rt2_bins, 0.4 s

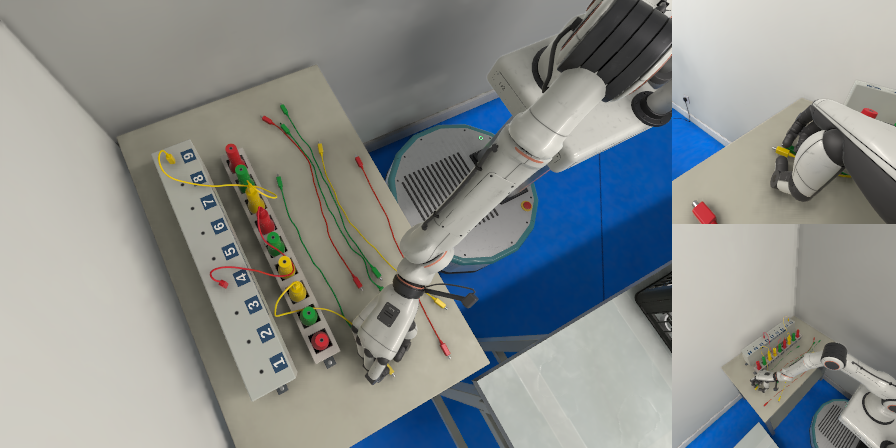R 702 388 6, 9 49 -87, 94 26 24, 8, tips 25 46 155, 25 88 156, 9 62 105, -14 57 94, -30 55 85. Base. Camera 849 273 891, -20 -25 -95, -89 45 7

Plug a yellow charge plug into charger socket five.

0 110 124 127 122 151 127 240 127 128 128 128 128 128 128 128 128 128 128 128 128 128 128 128 128 128
